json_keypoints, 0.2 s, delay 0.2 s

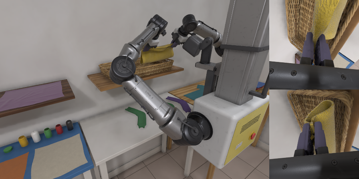R 472 -92 529, 66 0 -75, -75 0 -66, 7. L 472 139 530, 66 0 -75, -75 0 -66, 7. Base. Camera -268 648 664, 79 -45 -41, -51 -86 -4
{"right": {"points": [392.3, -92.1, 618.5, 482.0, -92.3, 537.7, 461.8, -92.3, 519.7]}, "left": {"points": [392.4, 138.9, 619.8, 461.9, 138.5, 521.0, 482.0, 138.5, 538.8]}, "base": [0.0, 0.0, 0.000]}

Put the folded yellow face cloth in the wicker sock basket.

{"right": {"points": [499.2, -69.7, 624.3, 580.1, -69.9, 534.7, 559.5, -69.9, 519.8]}, "left": {"points": [499.7, 160.4, 625.2, 560.1, 160.6, 520.7, 580.5, 160.4, 535.6]}, "base": [0.0, 0.2, 0.000]}
